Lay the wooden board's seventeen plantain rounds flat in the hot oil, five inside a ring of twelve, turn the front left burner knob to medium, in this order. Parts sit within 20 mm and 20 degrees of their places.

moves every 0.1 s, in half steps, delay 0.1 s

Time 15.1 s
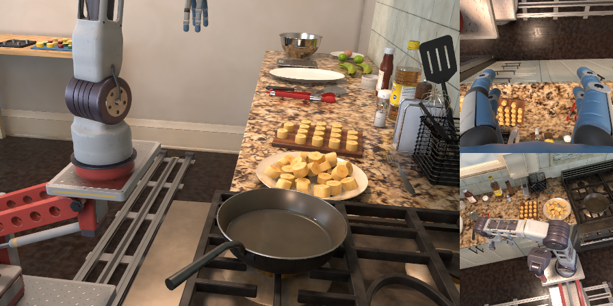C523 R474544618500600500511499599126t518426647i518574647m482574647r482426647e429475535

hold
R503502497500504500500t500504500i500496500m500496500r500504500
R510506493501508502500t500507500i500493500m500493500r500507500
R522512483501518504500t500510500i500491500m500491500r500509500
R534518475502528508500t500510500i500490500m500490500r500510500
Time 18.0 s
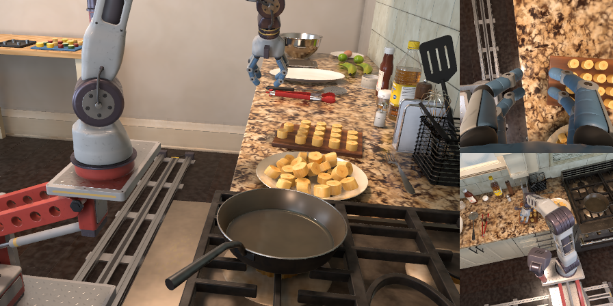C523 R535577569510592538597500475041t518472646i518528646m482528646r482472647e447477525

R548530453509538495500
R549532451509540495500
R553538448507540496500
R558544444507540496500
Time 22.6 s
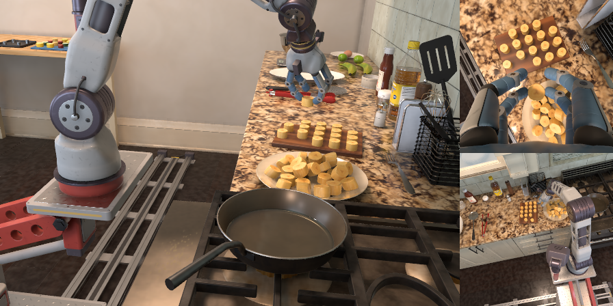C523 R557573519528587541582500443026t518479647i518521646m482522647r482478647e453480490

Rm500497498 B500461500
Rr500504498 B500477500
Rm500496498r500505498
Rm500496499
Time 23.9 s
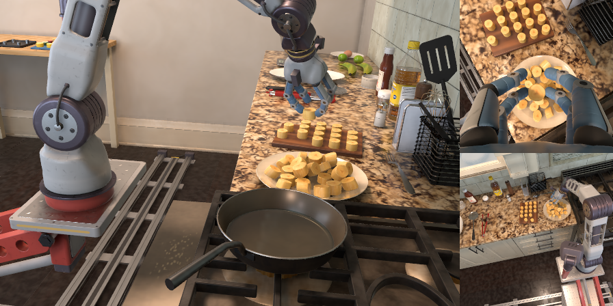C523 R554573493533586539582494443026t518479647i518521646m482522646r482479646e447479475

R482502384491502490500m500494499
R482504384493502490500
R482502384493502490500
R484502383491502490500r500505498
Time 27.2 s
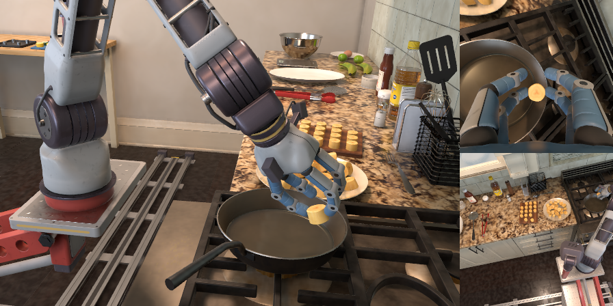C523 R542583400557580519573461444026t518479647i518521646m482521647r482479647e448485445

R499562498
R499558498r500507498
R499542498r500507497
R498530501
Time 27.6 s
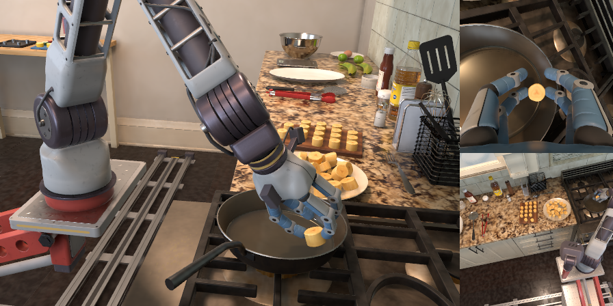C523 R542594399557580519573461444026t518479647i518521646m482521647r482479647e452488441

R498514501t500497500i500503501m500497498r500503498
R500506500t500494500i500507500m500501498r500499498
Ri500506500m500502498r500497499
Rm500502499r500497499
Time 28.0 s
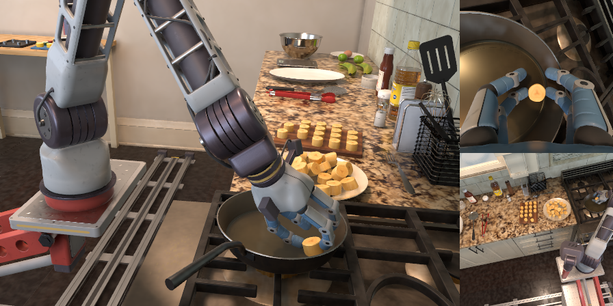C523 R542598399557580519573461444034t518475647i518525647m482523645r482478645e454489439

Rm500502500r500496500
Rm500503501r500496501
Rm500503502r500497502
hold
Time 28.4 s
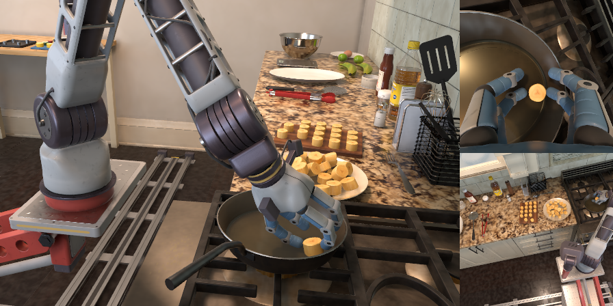C523 R542598399557580519573461444038t518473647i518527647m482525645r482475645e454489439

Rr500499501
hold
hold
hold
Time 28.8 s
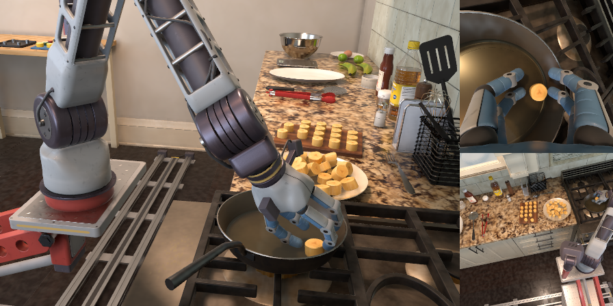C523 R542598399557580519573461444038t518473647i518527647m482527647r482473647e454489439

R500484500
R500464500
R501430504
R504412511500498500500
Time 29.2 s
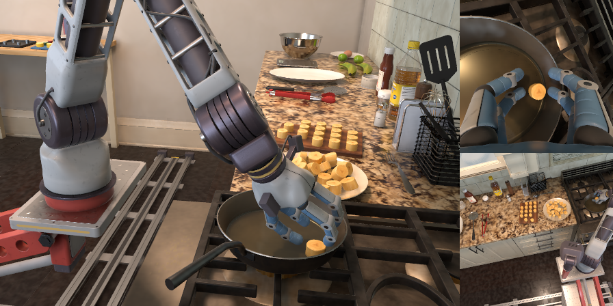C523 R542593399557580519573461444038t518473647i518527647m482527647r482473647e451487442

R508412537503492501500
R514434565504484505500t500499500m500501500
R520462590504478507500
R522486604504476507500
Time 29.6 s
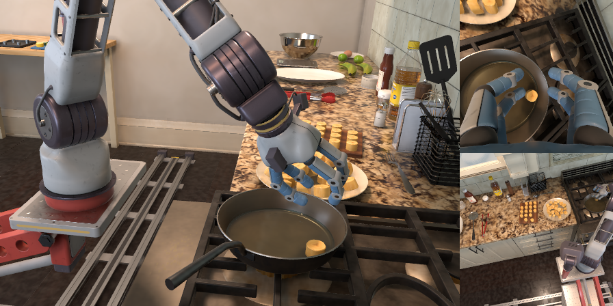C523 R543577409554581524578463449039t518472647i518527647m482528647r482473647e447483450

R525500612504474507500
R523502612504474507500i500501500r500499500
R523502612505472509500
R523504612505472509500
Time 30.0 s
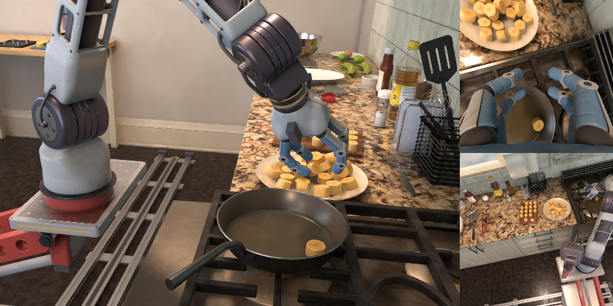C523 R547577429546582533586468461040t518472647i518527647m482528647r482472647e449482455

R525506612505472509500
R525506612505474509500
R525508612503472510500
R525512612503472510500
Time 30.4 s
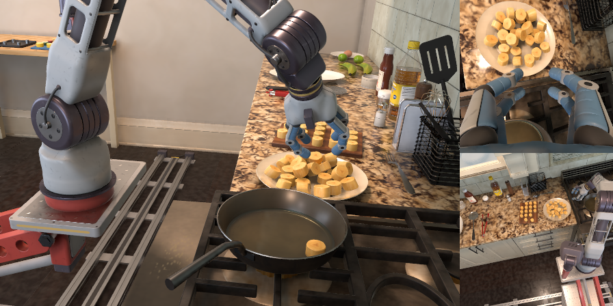C523 R551578452533584543594475477040t518472647i518528647m482528647r482472647e454483460

R525514612503472510500
R523514612503472510500
R523514612501470510500
R525516612501470508500
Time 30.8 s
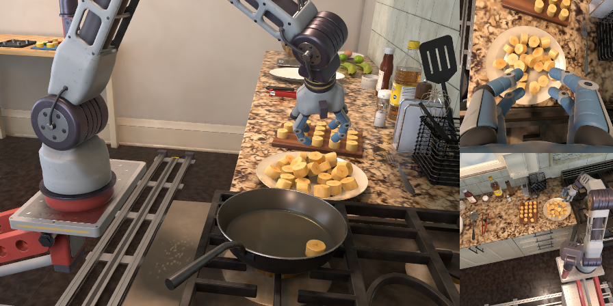C523 R556581478516585550598483499040t518472647i518528647m482528647r482472647e465487467

R525518614501472508500
R525518612499472511500
R525516612499472511500
R525516614499470509500
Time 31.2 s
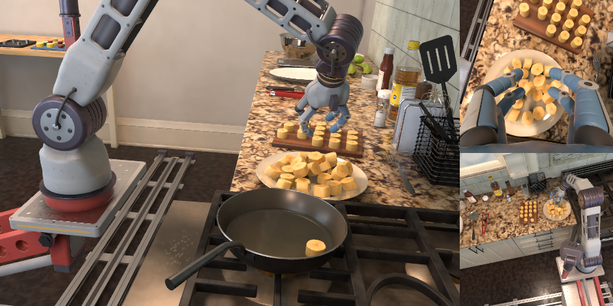C523 R560584501499586550598490519040t518472647i518528647m482528647r482472647e476493476

R525518614499472509500
R525522614499472509500
R524528610499476509500
R523534606498480507500
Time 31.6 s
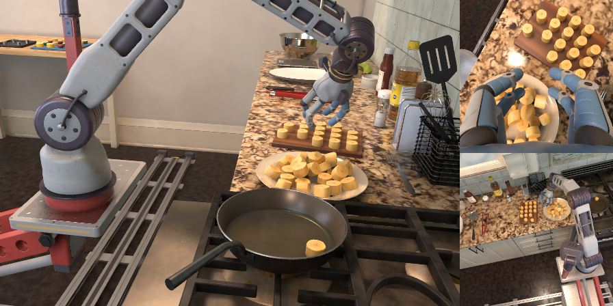C523 R565588523484587547592496538040t518472647i518528647m482528647r482472647e488503487

R519542595499484504500
R516542579499490503500
R513534555500496500500
R508522533
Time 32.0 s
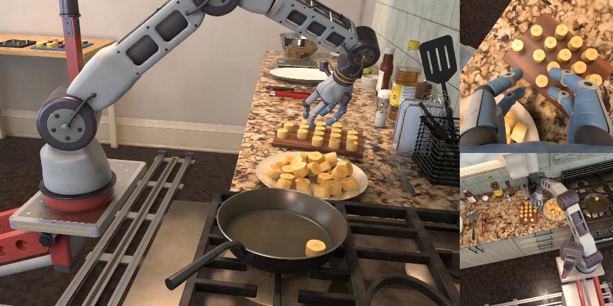C523 R568596541476587544588500547040t518472647i518528647m482528647r482472647e496513496

R502510514502500499500
hold
hold
hold
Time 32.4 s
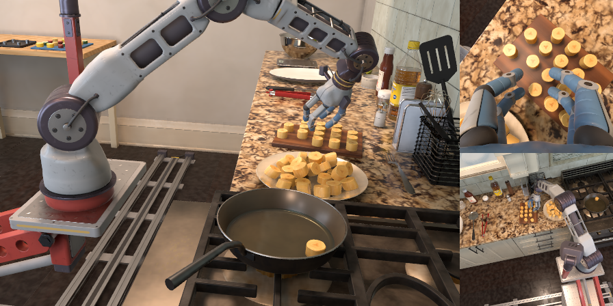C523 R569598544476587544588500547040t518472647i518528647m482528647r482472647e497514497

R500512500
R500524500
R497538499
R496542499t500503500i500498500m500498500r500502500
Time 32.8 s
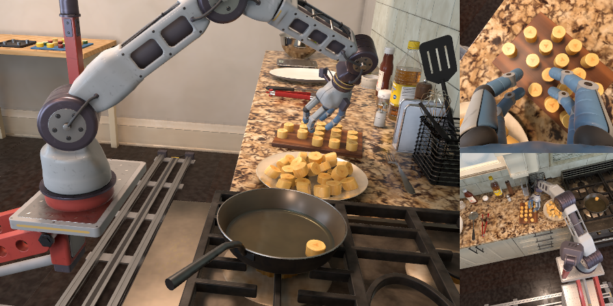C523 R569601544476586544588500547040t518472647i518528647m482528647r482472647e497515497

R496538499t500506500i500495500m500495500r500505500
R498526501m500495500r500505500
Rt500504500i500495500m500495500r500505500
R500504500t500503499i500496499m500496499r500504499
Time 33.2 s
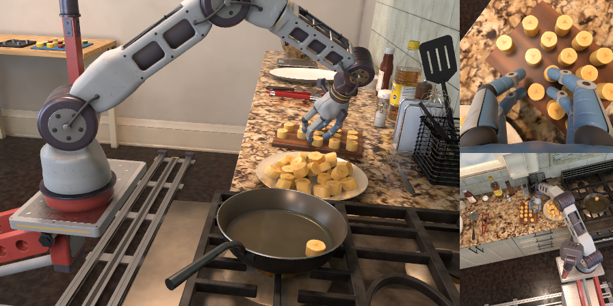C523 R568608544476586544588500547030t518478647i518524647m482524647r482476647e499517497

Rt500508497i500490497m500490497r500510497
R500498500t500501500i500499500m500499500r500501500
R500482500t500498501r500501500
R500464500m500499501r500501501
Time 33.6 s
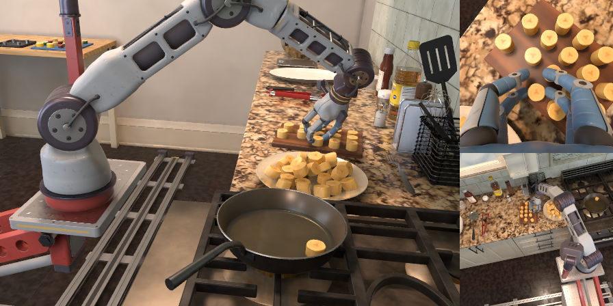C523 R568608544476586544588500547019t518483645i518517645m482521646r482478646e499517497

R500452500r500502500
R500456500m500498500
R500470500m500498499
hold
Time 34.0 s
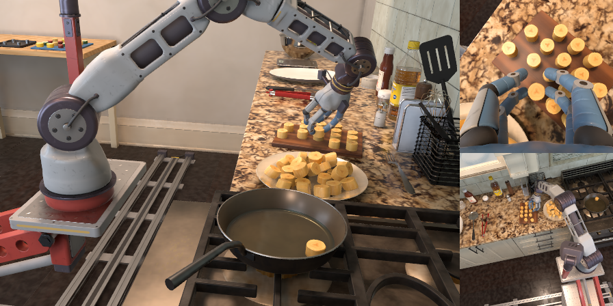C523 R568599544477587544588500547026t518479647i518521646m482522647r482478647e496513496

Rm500497499r500503499
hold
hold
R499488490m500497499
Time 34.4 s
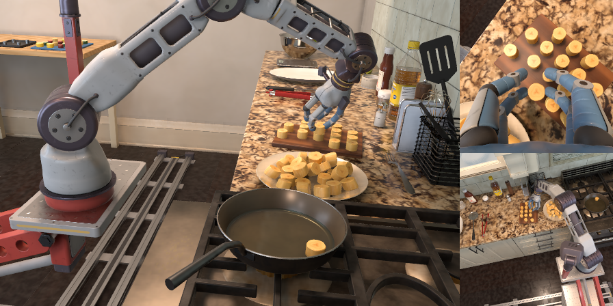C523 R568599544476587544588500547026t518479647i518521646m482522647r482478647e496513496

R494476475r500503499
R489458447499502498500
R484450421501506496500m500497499r500504499
R481452401503510495500
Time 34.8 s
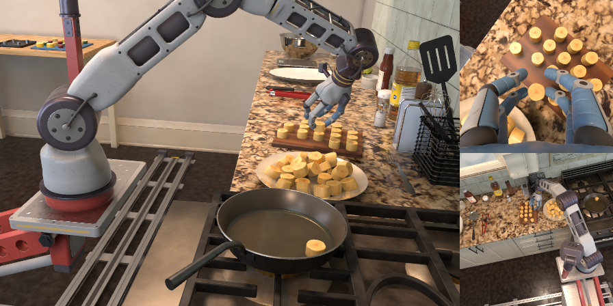C523 R567593537478587544588499547026t518479647i518521646m482522647r482478647e492507491

R479462393504512492500m500496499
R478474390504514492500
R475478386503516491500
R477484386503516491500
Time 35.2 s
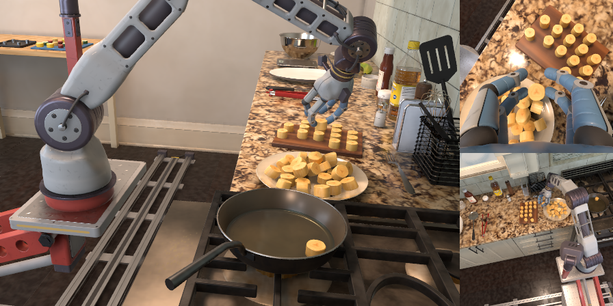C523 R563586515487586549592493538026t518479647i518521646m482522647r482478647e482497480

R477484386503516491500r500504499
R477486386501516491500
R477486386501516491500
R477484386501516489500m500495499r500505499
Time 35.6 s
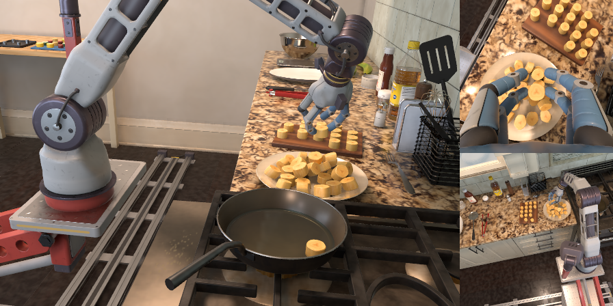C523 R559583495497586552595487528026t518479647i518521646m482522647r482478647e475492472

R477488386501516489500
R477488386501516489500
R477492386501516491500
R477492386501518491500
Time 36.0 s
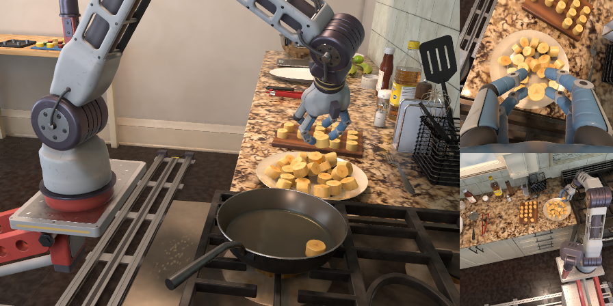C523 R555580472509585552596479517026t518479647i518521646m482521647r482478647e467488463

R477494386501518489500
R477498386499516490500
R477500386499516490500
R477500386499516490500
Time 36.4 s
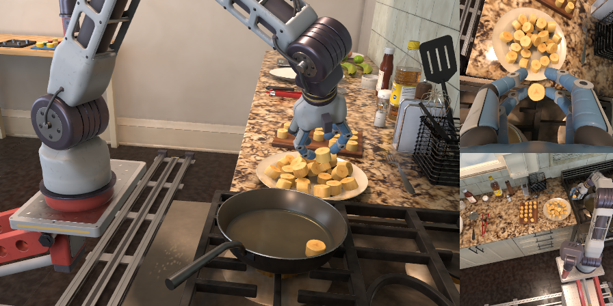C523 R550579449522583551596472505026t518479647i518521646m482521647r482478647e461487455

R477502386499516490500r500506499
R477504386499516490500m500495498
R477508388499516490500
R479518402499514492500
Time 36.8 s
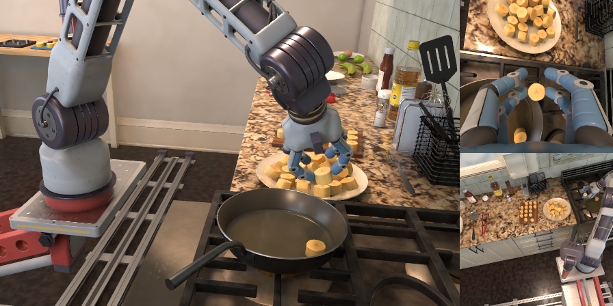C523 R546579425533581548594465495026t518479647i518521646m482522647r482479647e458488446

R485530419498510494500r500506498
R489534447
R493526471m500494499
R498514488
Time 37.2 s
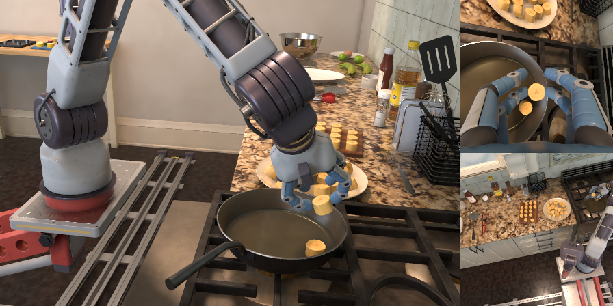C523 R543585407540580545591461488026t518479647i518521646m482522646r482479647e458492437

hold
R500500500r500505498
hold
hold
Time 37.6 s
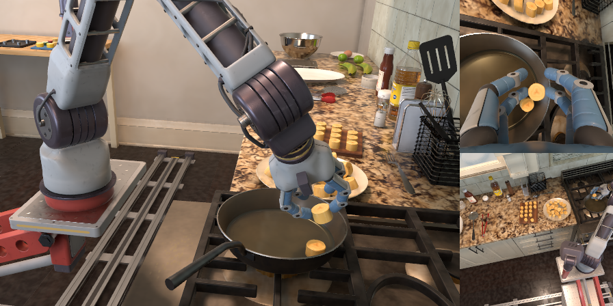C523 R543586406540580545591461488026t518479647i518521646m482522647r482479647e458492436

hold
R500514500r500506498
R500530500
R498546501
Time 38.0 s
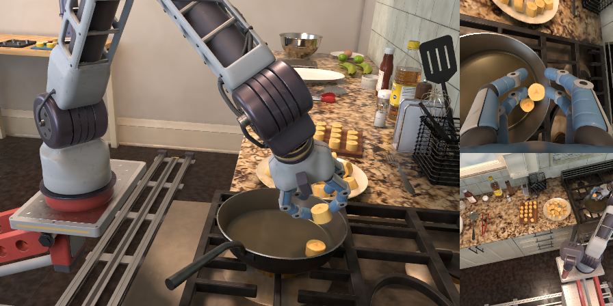C523 R543587407540580545591461488026t518479647i518521646m482521647r482479647e458493436

R496550501
R498542501
R498528501t500498500i500502500m500495498r500504498
R500514500t500495500i500505500m500499498r500500498
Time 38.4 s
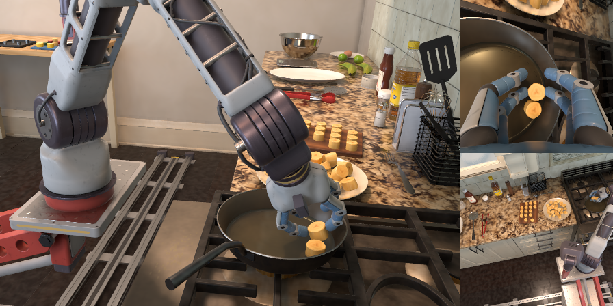C523 R543596407540580545591461488026t518479647i518521646m482521647r482479646e461496433

Rt500494500i500506500m500502499r500498499
R500500500m500503499r500497500
Rm500503500r500497500
Rm500503500r500496501
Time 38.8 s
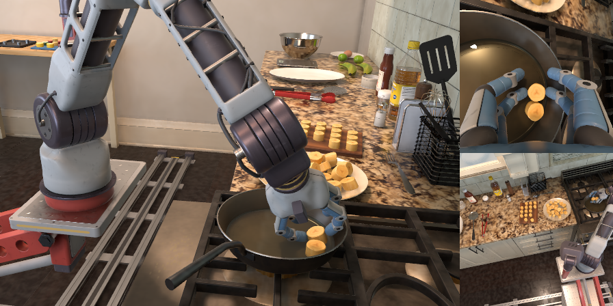C523 R542598407540580545591461488038t518473647i518527646m482524645r482477645e461496433

Rm500503501
hold
hold
hold
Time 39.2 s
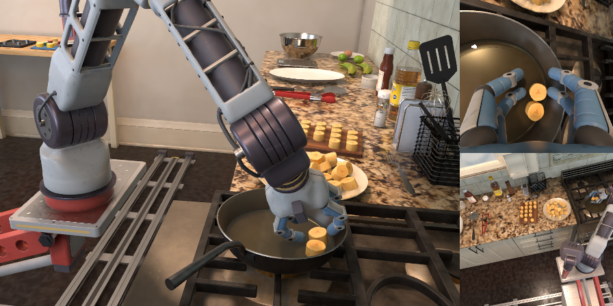C523 R542598407540580545591461488038t518473647i518527646m482527646r482473646e461496433

hold
hold
R500484500
R500462500
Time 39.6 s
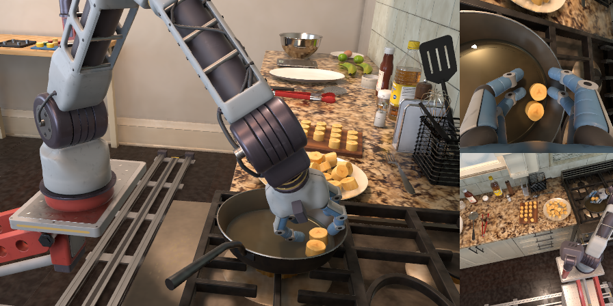C523 R542598407540580545591461488038t518473647i518527646m482527646r482473646e461495433

R501430504
R504410513
R513412540501494504500
R522434569502490506500t500499500i500501500m500501500r500499500
